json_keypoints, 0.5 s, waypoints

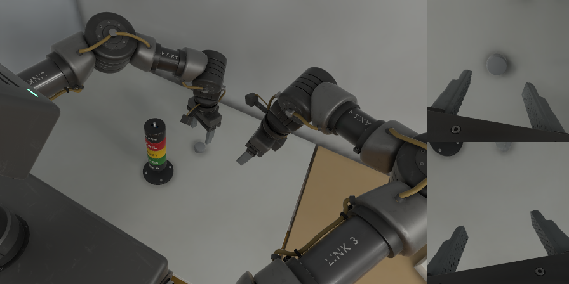R 533 -167 222, 3 26 -97, 100 -9 0, 84. L 594 10 100, -2 1 -100, 39 92 0, 68. Base. Camera 63 -226 863, 55 19 -81, 47 -87 11
{"right": {"points": [530.1, -198.3, 337.7, 481.5, -162.4, 221.6, 585.3, -171.7, 222.1]}, "left": {"points": [596.3, 9.1, 219.7, 611.4, 50.3, 99.6, 576.7, -30.8, 99.8]}, "base": [0.0, 0.0, 0.000]}

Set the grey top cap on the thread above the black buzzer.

{"right": {"points": [530.2, -198.2, 338.0, 481.5, -162.4, 222.0, 585.3, -171.6, 222.4]}, "left": {"points": [597.0, 7.2, 155.3, 611.6, 49.0, 35.3, 581.7, -34.0, 35.2]}, "base": [0.1, 0.0, 0.000]}
